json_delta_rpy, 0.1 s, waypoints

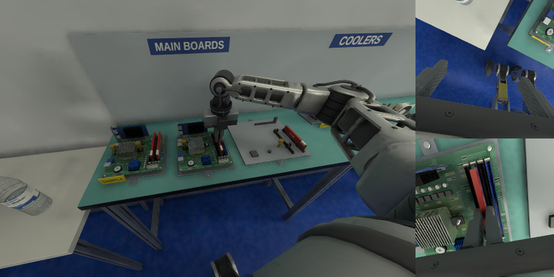R 462 -225 48, 1 0 -100, -22 -97 0, 6. L 404 330 235, 0 0 -100, 0 -100 0, 110. Base. Camera 117 -33 407, 68 -29 -68, -39 -92 0

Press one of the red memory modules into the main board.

{"right": {"rotation": {"roll": -0.2, "pitch": 0.6, "yaw": 0.0}, "grip": 0.00}, "left": {"position": {"x": -0.5, "y": -0.3, "z": -0.6}}, "base": {"forward": 0.3, "left": 0.0, "turn_left": 0.0}}
